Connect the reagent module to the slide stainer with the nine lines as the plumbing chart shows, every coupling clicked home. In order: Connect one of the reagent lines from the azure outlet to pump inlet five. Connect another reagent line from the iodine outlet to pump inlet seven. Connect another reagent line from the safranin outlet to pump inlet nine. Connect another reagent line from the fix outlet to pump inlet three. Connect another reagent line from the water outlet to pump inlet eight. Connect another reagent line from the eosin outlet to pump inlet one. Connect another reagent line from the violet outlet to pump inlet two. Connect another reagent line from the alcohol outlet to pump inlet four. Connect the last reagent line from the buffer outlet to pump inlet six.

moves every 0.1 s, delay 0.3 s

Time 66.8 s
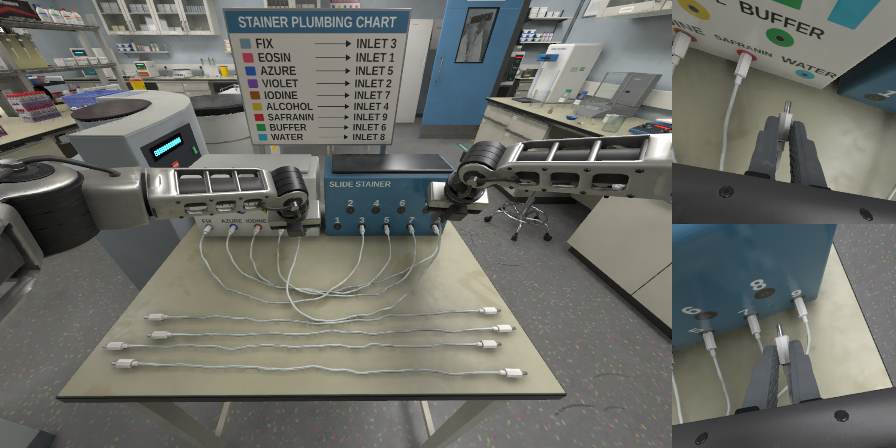C537 R565586372504587550600500491012e604517289 L477597371496587549600501508012e421532302 E500537

R500504506 L500506505
hold
hold
hold
R501500504500500499500e495498504 L500500505501500499500
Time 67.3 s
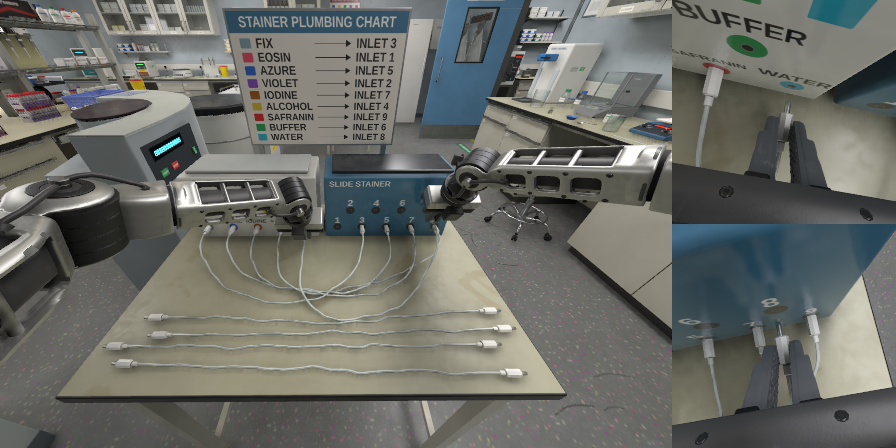C537 R564590378499587550600501501012e601521291 L478604376499587549600501501012e426538303 E500537

R501499508e492497506 L500500510
R500499510 L500500510
R501500509 L500500508
R501501507 L500500508
R500500507 L500500508
R501500510 L499500510
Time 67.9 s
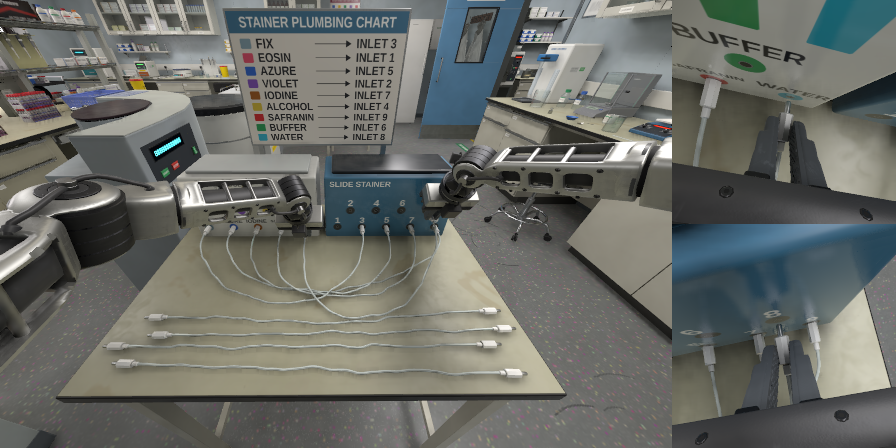C537 R564589380500587550600500501012e599521293 L478604379500587550600500501012e428538304 E500537

R501500512 L499500512
R501500513 L499500513
R501500515 L499500515
R501500514
hold
